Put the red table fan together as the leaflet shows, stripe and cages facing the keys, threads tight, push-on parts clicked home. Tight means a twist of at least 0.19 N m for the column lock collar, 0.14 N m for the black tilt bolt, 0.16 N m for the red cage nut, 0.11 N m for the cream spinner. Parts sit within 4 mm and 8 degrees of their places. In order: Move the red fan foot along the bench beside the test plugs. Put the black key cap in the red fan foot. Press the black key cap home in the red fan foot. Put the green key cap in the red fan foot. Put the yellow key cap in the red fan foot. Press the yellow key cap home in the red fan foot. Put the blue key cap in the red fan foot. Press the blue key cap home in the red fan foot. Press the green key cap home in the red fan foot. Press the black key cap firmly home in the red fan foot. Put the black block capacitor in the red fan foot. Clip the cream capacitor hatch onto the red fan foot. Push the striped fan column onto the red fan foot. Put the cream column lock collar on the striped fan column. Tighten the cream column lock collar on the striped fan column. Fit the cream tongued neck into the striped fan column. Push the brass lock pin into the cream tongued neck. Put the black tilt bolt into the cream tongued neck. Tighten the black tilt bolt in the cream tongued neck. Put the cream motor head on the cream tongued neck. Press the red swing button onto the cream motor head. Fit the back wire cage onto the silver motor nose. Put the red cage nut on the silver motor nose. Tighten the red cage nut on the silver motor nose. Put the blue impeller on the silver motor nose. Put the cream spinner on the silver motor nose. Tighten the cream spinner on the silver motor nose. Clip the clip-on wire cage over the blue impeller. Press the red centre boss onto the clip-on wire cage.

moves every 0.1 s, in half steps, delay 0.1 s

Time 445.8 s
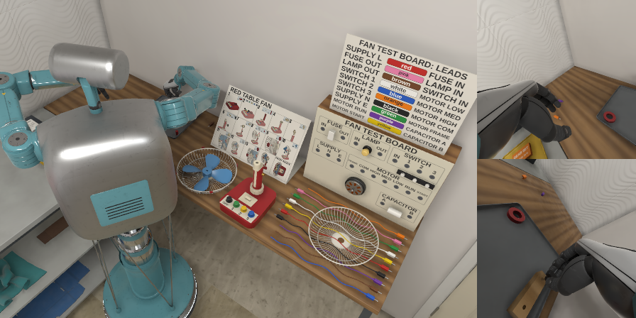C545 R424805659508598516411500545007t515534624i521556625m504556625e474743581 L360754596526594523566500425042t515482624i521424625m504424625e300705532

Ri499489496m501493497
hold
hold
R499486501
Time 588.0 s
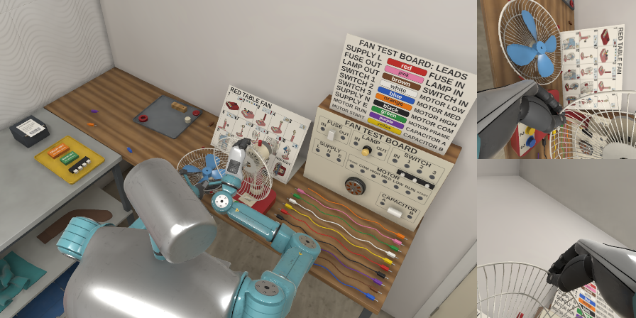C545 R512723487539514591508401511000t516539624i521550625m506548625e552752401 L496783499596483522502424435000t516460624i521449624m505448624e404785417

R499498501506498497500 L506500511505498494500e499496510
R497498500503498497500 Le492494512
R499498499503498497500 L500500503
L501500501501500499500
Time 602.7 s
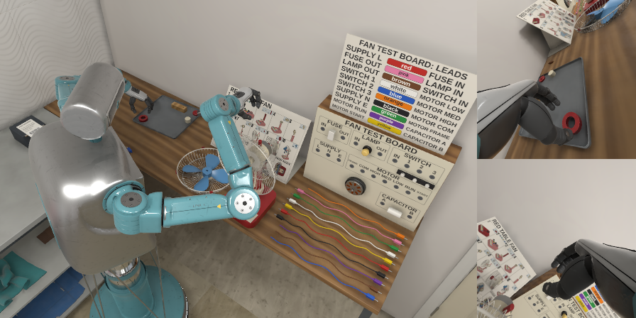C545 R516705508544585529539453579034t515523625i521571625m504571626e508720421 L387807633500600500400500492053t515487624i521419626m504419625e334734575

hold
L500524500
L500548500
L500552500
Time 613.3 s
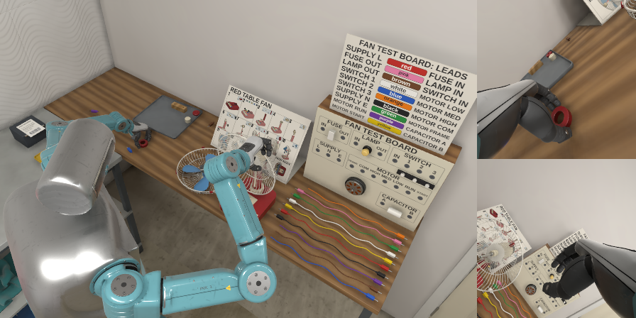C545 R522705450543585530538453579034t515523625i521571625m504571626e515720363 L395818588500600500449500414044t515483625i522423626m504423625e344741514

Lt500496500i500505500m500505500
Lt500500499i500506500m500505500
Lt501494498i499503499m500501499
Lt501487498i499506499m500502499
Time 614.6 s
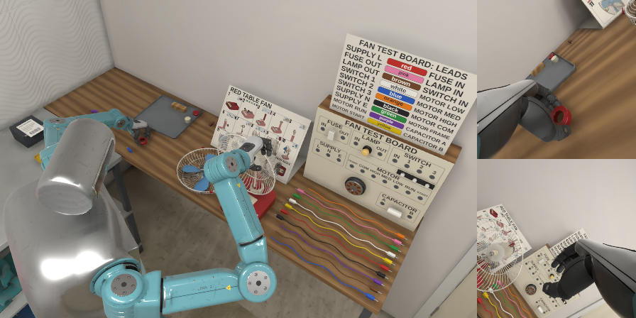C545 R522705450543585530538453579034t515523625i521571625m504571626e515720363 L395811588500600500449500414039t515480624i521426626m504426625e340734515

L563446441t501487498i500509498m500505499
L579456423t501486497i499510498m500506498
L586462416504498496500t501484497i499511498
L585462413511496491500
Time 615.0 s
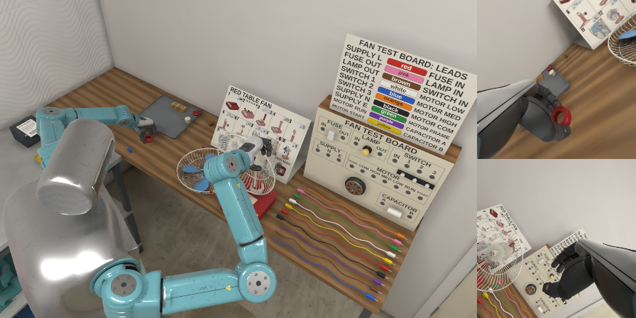C545 R522705450543585530538453579034t515523625i521571625m504571626e515720363 L409800574500600501449501414039t515480624i521427625m504426625e339728515

L584466409516494488500
L585468407521492484500
L585466407525492479500
L585466407527494479500
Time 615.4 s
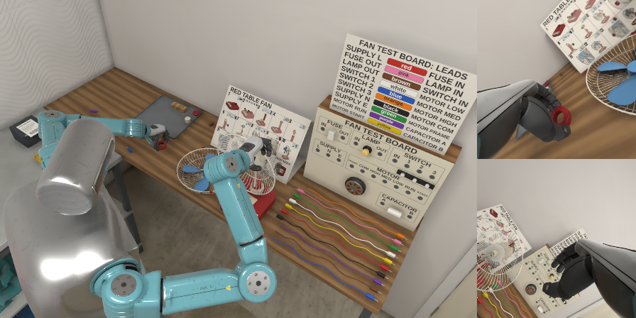C545 R522705450543585530538453579034t515523625i521571625m504571626e515720363 L428792555510598515454518413038t515480624i521427626m504426625e341738514

L585468407530494476500e551604477
L584468406531494475500
L584468406534496474500
L582468407536496473500
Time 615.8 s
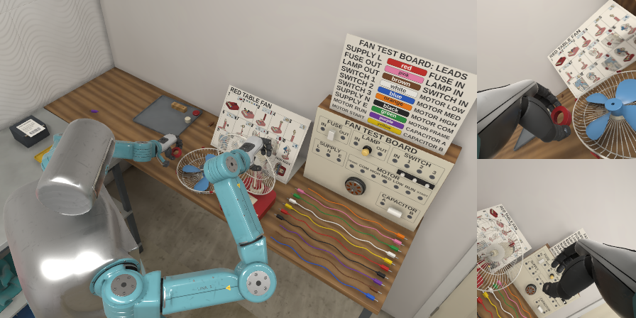C545 R522705450543585530538453579034t515523625i521571625m504571626e515720363 L446785536526589537464545418038t515480624i521427626m504426625e354761507

L581470406537496472500e588584442
L581470406537498472500e587568441
L577472413536500470500e580554443
L570474421533500470500e574540446
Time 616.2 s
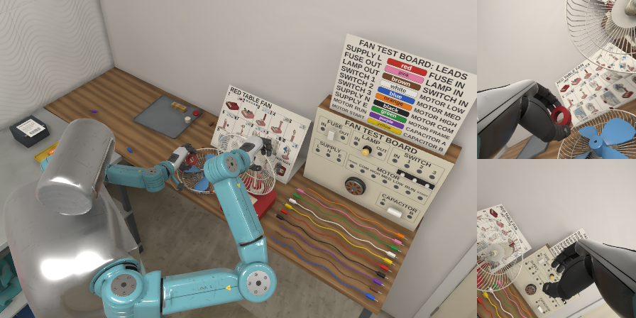C545 R522705450543585530538453579034t515523625i521571625m504571626e515720363 L464776517541569560480571433038t515480624i521427626m504426625e373776494

L566474425533500470500e570530450
L565472426533502470500e569520452
L565472429533502470500e570512456
L565472432533502467500e575506457
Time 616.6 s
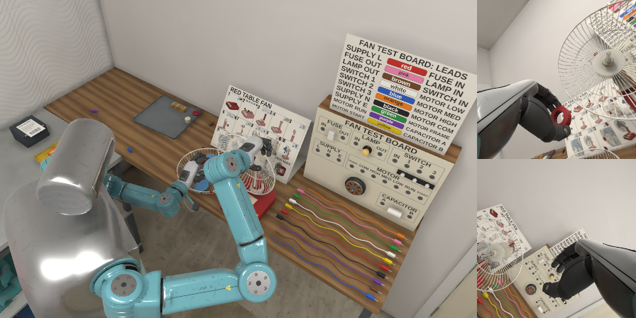C545 R522705450543585530538453579034t515523625i521571625m504571626e515720363 L479769501554542573498588452038t515480624i521427626m504426625e388781484

L567472433532502465500e577498457
L568470438531504466500e582490458
L566468446524504471500e580482460
L562472456519502477500
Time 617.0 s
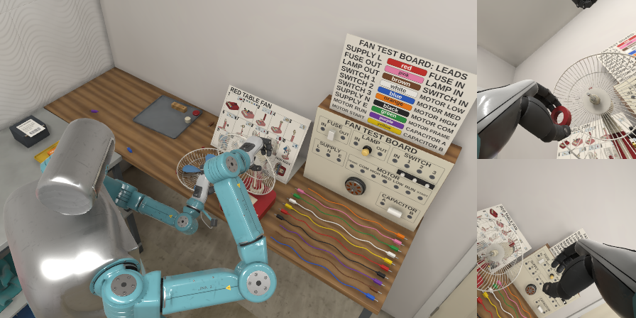C545 R522705450543585530538453579034t515523625i521571625m504571626e515720363 L494762487561509579520594474038t515480624i521427626m504426625e406779474

L553476478511502488500
L544484497503502497500
L528490504
L517496502
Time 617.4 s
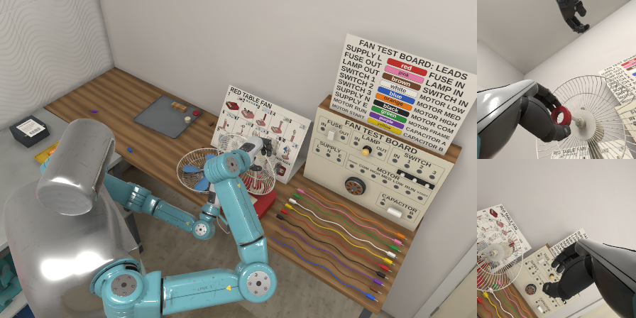C545 R522705450543585530538453579034t515523625i521571625m504571626e515720363 L504757483562498578528594480038t515480624i521427626m504426625e415775470

L507498501
hold
hold
hold
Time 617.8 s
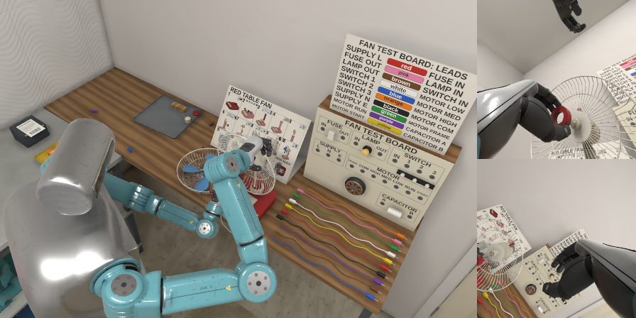C545 R522705450543585530538453579034t515523625i521571625m504571626e515720363 L506756484562499578528594479038t515480624i521427626m504426625e416775469

hold
L509498511501500499500
L517496523503502497500
L521496530
L523498532
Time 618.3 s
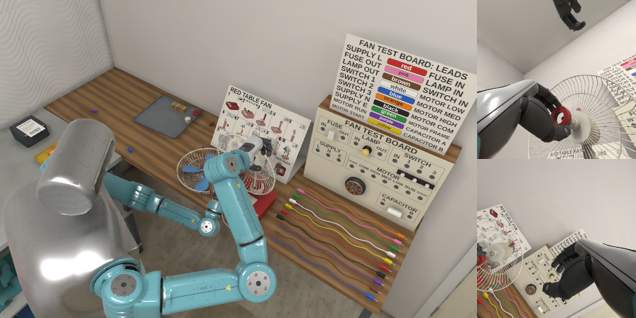C545 R522705450543585530538453579034t515523625i521571625m504571626e515720363 L508756487563497578529594480038t515480624i521427626m504426625e418773471

L524498527
L521500525
L513500518
L506500508
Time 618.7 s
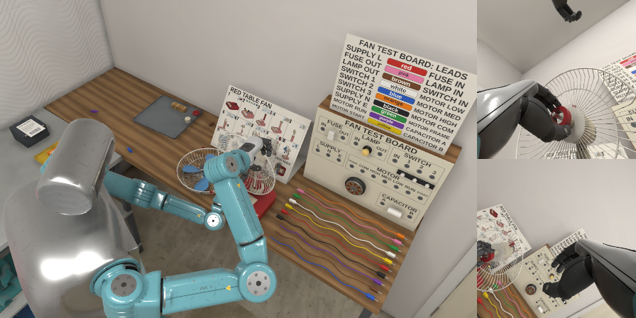C545 R522705450543585530538453579034t515523625i521571625m504571626e515720363 L513755493563497578529594480038t515480624i521428625m504426625e421771471

L503500503t500486498i500507499m501505499
Lt500489498i500506499m501504499
hold
Lm500505499
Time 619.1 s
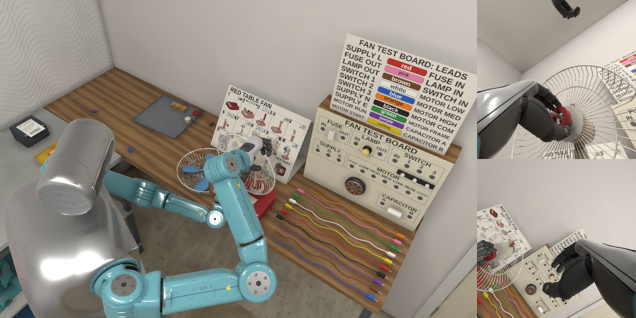C545 R522705450543585530538453579034t515523625i521571625m504571626e515720363 L513756493563497578529594480039t514480624i522427626m504425625e421770471

hold
hold
L503500503
L506500503
L507498507
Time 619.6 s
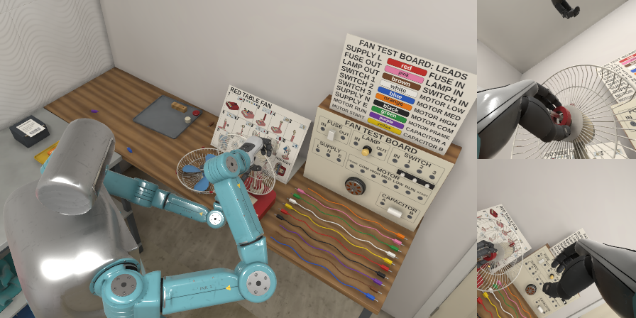C545 R522705450543585530538453579034t515523625i521571625m504571626e515720363 L514756494563497578529594480039t514480624i522428626m504426625e422770471

L507498510
L507500510
L507500507e506490508
L504500504e505490513
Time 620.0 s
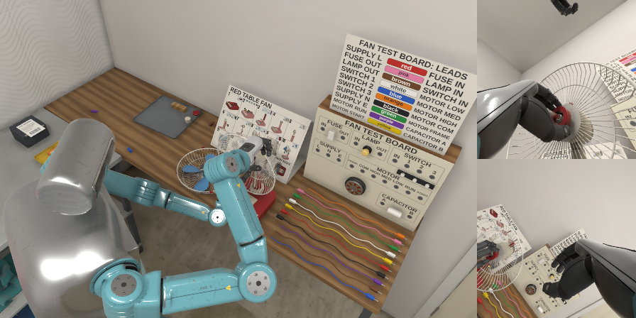C545 R522705450543585530538453579034t515523625i521571625m504571626e515720363 L516755495563497578529594480039t514480624i522428626m504426625e423768471

L502500504499500501500e503492511
hold
L500500500
hold
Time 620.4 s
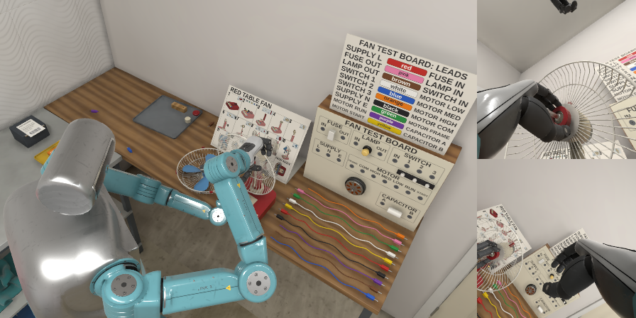C545 R522705450543585530538453579034t515523625i521571625m504571626e515720363 L516755496563498578528594480039t514480624i522427626m504426625e424767473

hold
L500502500515500519500
L499504501530498541500t501490499i499505499
L499504501542498558500
L499504501554498568500i499506499
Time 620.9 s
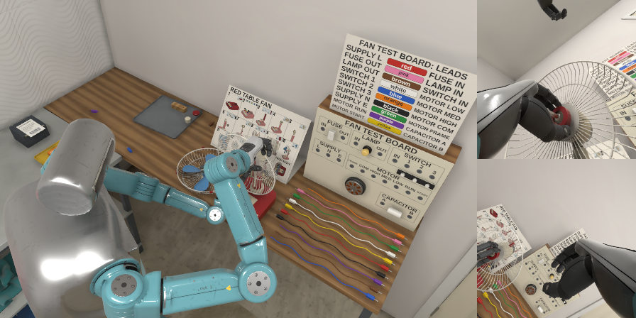C545 R522705450543585530538453579034t515523625i521571625m504571626e515720363 L516756496563499578509599494039t515480625i521427626m504426625e418768481

L499504501560500574500t500489498i499507499
L500504503560500574500t499488497i500508498e448474580
L500504503560500574500
L497502503560500574500t499488498e462458568
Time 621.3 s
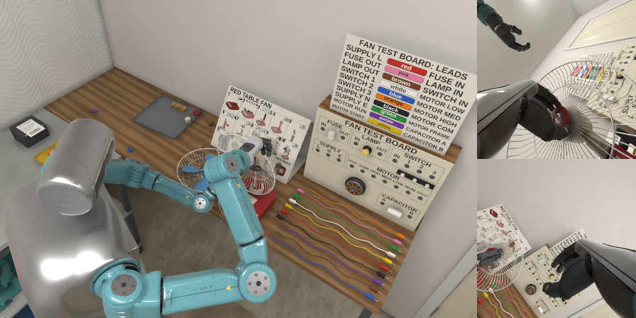C545 R522705450543585530538453579034t515523625i521571625m504571626e515720363 L516756496562499578457584535038t516480624i521427625m503425625e407764497

L497502503560500574500
L499502501558500575500e488434557
L499500501558500575500
L499500501560500574500e520404543
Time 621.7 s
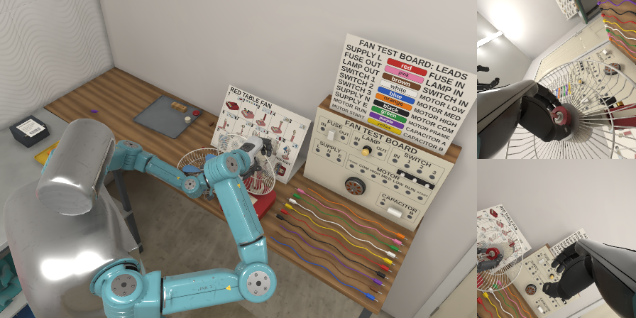C545 R522705450543585530538453579034t515523625i521571625m504571626e515720363 L515757496562499578425528560038t515480625i522427625m503425625e404751509

L499500501560500574500
L500500503558498575500
L501498501558498575500
L500498500558498575500e560400482
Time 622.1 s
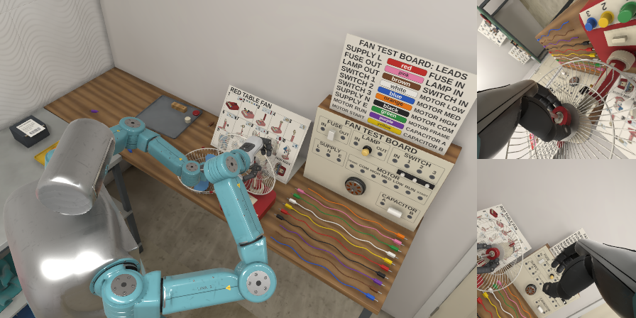C545 R522705450543585530538453579034t515523625i521571625m504571626e515720363 L515756497563499578429459557038t515480625i522428625m503426625e413729513

L500500500558498575500
L501498501558498575500
L501498501558498575500
L500498500558498575500
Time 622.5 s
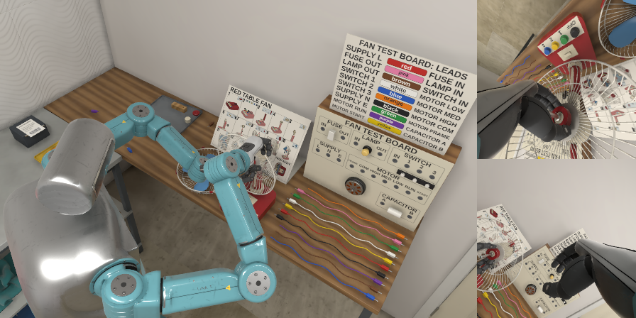C545 R522705450543585530538453579034t515523625i521571625m504571626e515720363 L515756497563499578467409526038t515481625i522428625m504426625e426712504

L501500499560498574500
L503500500557496571500
L504500498549496562500i499506499
L503500497537498548500
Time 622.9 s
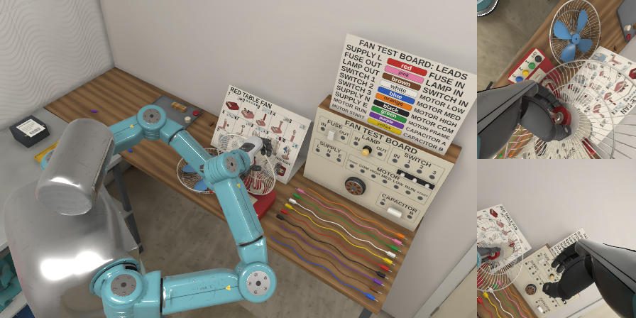C545 R522705449543585530538453579034t515523625i521571625m504571626e515720363 L515756497563499578519403484038t515481625i522428625m504426625e439708488

L501502499521500527500
hold
hold
Lt499491498i500505499m501503499
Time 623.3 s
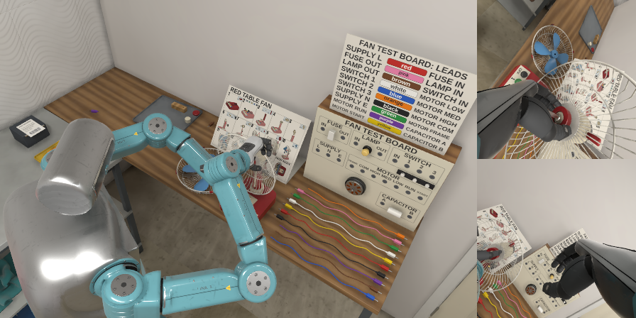C545 R522705450543585530538453579034t515523625i521571625m504571626e515720363 L515755497563499578535411471039t516481625i521428625m504426625e441709484

Lt500497500i500502500m500501500
Lt500501500i500499500m500499500
Lt500501500i500498500m500498500
Lt499501500i500498500m500498500
Lt499502500i500497500m500497500
Lt499505500i500494500m500494500
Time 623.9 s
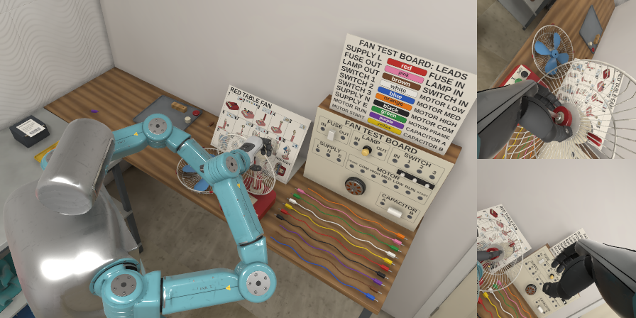C545 R522705450543585530538453579034t515523625i521571625m504571626e515720363 L515756497563499578535411471043t516484625i522426625m504424625e441709484

Lt499505499
Li500496500
Lt500501500
L500500500498500496500
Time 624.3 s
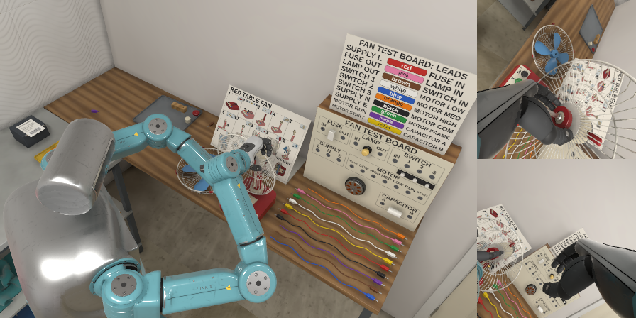C545 R522705450543585530538453579034t515523625i521571625m504571626e515720363 L515756497563499578535411471054t515488624i522420625m504419625e441709484

L500500500487500482500t500499500
L500500500470500464500
L500502503455500445500
L499502501445500430500
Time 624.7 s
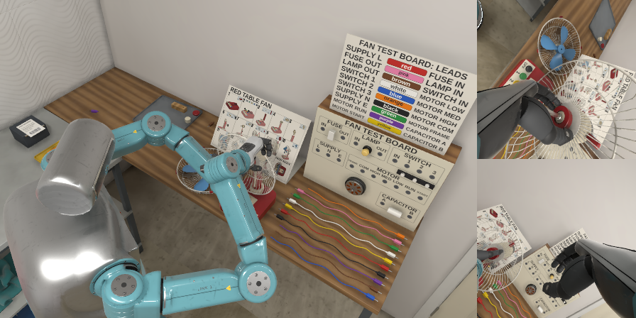C545 R522705450543585530538453579034t515523625i521571625m504571626e515720363 L515756497563499578517403485053t515488624i522419625m504419625e436709492

L499502501440502426500
L500502500440502426500
L500502500440502426500
L501502499440502423500
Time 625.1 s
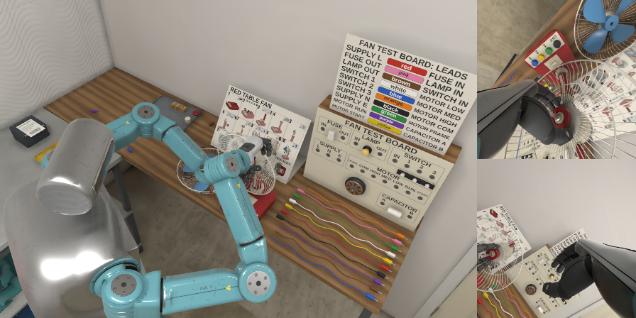C545 R522705450543585530538453579034t515523625i521571625m504571626e515720363 L515756497562499578464411528053t515488624i522419625m504419625e422717507

L501502499440502423500
L501502499442502425500
L501502499442502425500e442596510
L500502500442502425500
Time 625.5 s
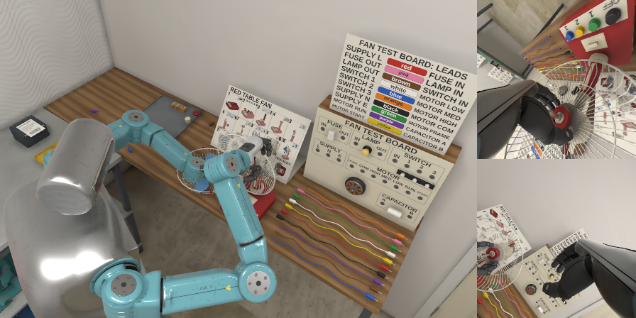C545 R522705450543585530538453579034t515523625i521571625m504571626e515720363 L515756497562500579427464558053t515488624i522419625m504419625e409736513

L501502499442502425500
L500502500442502425500e470604459
L500502497442502425500
L501502499442500425500e504576439
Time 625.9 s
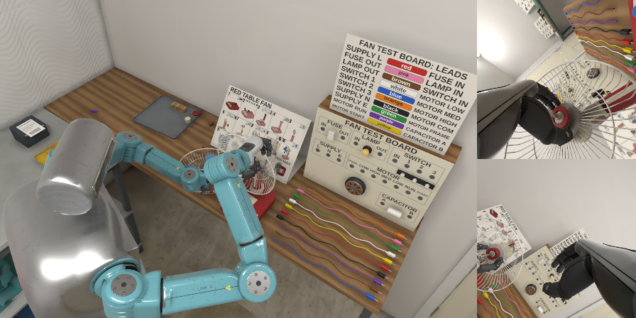C545 R522705450543585530538453579034t515523625i521571625m504571626e515720363 L516756497563500578426534559053t515488624i522419625m504419625e403758505

L501504499442500425500
L501500496441500422500e535544432
L501500496440500423500
L501498496442500425500
